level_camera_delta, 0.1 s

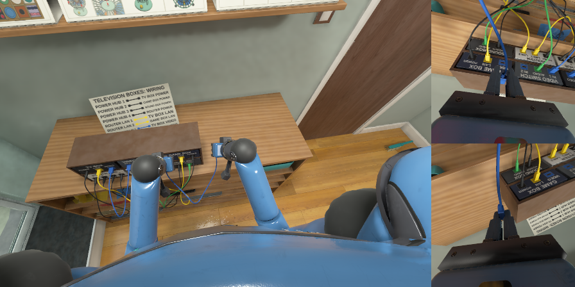R 2 618 355, -35 80 49, -94 -29 -19, 10. L -198 631 292, -6 89 46, -99 2 -17, 17. Base. Camera 833, 0 85 53, 100 0 0

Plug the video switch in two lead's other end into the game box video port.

R443503479500496516490 L455519483498500502483 B500500500
